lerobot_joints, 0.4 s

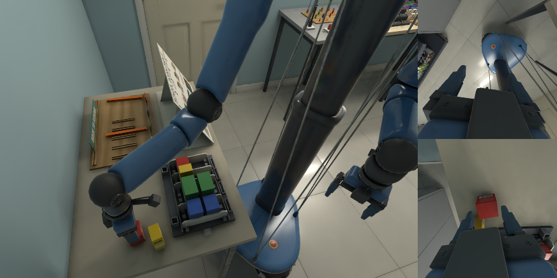R joints 0 27 63 0 -90 25, 595 -218 82, 0 0 -100, -42 -91 0, 61. L joints 6 -49 144 0 -96 -6, 150 223 153, 0 0 -100, 0 -100 0, 94. Torso joints 845. Base. Camera 645 98 762, -51 -41 -76, -65 76 3
{"right_j1.pos": 0.3, "right_j2.pos": 26.9, "right_j3.pos": 63.1, "right_j4.pos": 0.0, "right_j5.pos": -89.8, "right_j6.pos": 24.7, "right_grip.pos": 65, "left_j1.pos": 5.9, "left_j2.pos": -48.9, "left_j3.pos": 144.4, "left_j4.pos": 0.0, "left_j5.pos": -95.5, "left_j6.pos": -6.1, "left_grip.pos": 100, "t1.pos": 845.0, "forward.pos": 0.0, "left.pos": 0.0, "turn_left.pos": 0.0}

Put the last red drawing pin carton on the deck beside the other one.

{"right_j1.pos": 0.2, "right_j2.pos": 27.0, "right_j3.pos": 61.2, "right_j4.pos": 0.0, "right_j5.pos": -88.0, "right_j6.pos": 24.7, "right_grip.pos": 65, "left_j1.pos": 5.9, "left_j2.pos": -48.9, "left_j3.pos": 144.4, "left_j4.pos": 0.0, "left_j5.pos": -95.5, "left_j6.pos": -6.0, "left_grip.pos": 100, "t1.pos": 845.0, "forward.pos": 0.1, "left.pos": -0.1, "turn_left.pos": 0.0}
